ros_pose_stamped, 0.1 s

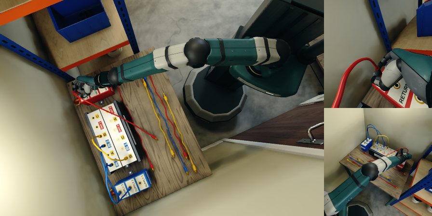R 536 -715 133, 84 -26 -47, -34 -93 -9, 2, tips 19 35 105, 19 57 108, 6 46 61. Base. Camera 522 -270 1032, -11 -6 -99, -42 91 -1
pose: {position: {x: 0.5360, y: -0.7153, z: 0.1332}, orientation: {x: 0.839, y: -0.173, z: 0.513, w: 0.050}}
gripper: {position: 0.0016}
thumb: {thumb_x: 0.0188, thumb_y: 0.0347, thumb_z: 0.1055}
index: {index_x: 0.0186, index_y: 0.0569, index_z: 0.1075}
middle: {middle_x: 0.0062, middle_y: 0.0459, middle_z: 0.0610}
base: {forward: 0.0000, left: 0.0000, turn_left: 0.000}

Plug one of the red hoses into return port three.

pose: {position: {x: 0.5358, y: -0.7148, z: 0.1324}, orientation: {x: 0.834, y: -0.166, z: 0.522, w: 0.062}}
gripper: {position: 0.0000}
thumb: {thumb_x: 0.0201, thumb_y: 0.0442, thumb_z: 0.1011}
index: {index_x: 0.0208, index_y: 0.0450, index_z: 0.1005}
middle: {middle_x: 0.0062, middle_y: 0.0459, middle_z: 0.0620}
